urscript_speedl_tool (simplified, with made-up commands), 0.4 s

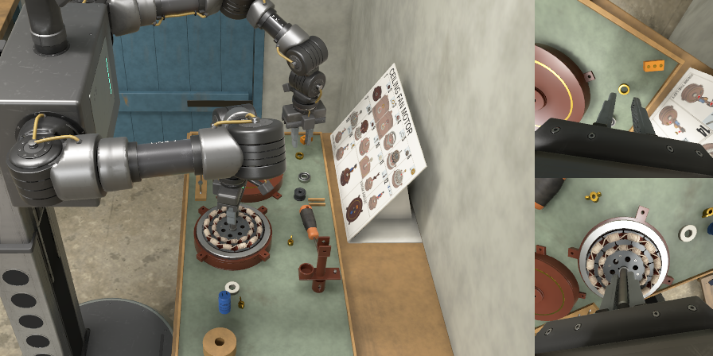R -41 1192 1129, 0 100 0, -21 0 -98, 14. L 138 1221 1450, 0 100 0, 96 1 29, 28. Base. Camera 1294, 2 69 73, 100 -4 0

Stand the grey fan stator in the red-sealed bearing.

right: speedl(in_tool([0.000, -0.002, 0.014, 0.00, 0.00, 0.00]), a=5)
right: rq_move(148)
left: speedl(in_tool([0.000, 0.001, 0.000, 0.00, 0.00, 0.00]), a=5)
left: rq_move(172)
set_base([0.000, 0.000, 0.000])
